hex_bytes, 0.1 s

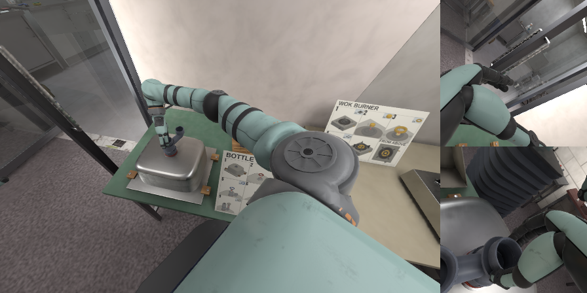R -212 487 420, 0 100 -1, 18 -1 -98, 43, tips 13 11 105, 18 64 105, 3 68 106. L -435 277 136, 32 -10 94, 90 -27 -33, 81, tips 13 10 103, 18 -89 104, 3 -89 105. Base. Head -46 49. Camera 709, 3 78 63, 100 -4 0

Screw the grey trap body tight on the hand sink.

8008077FF7F9803A33AB1800800800800800800800800800800800800800800800000800800800800800800800800800800800800800800
